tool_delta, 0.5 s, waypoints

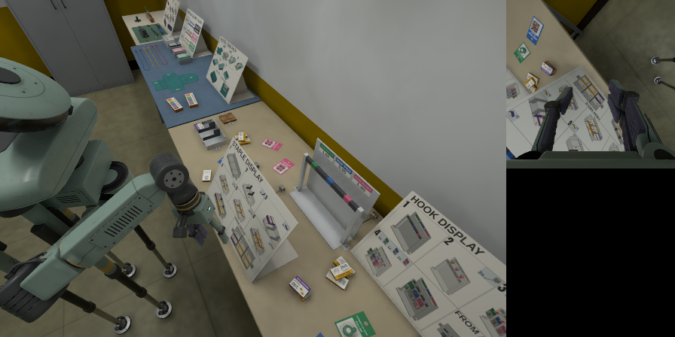R -122 618 319, 26 96 -13, -93 29 21, 60. Base. Camera 847, -1 73 68, 100 2 0

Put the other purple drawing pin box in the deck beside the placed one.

R499500500500500500500 B501491494
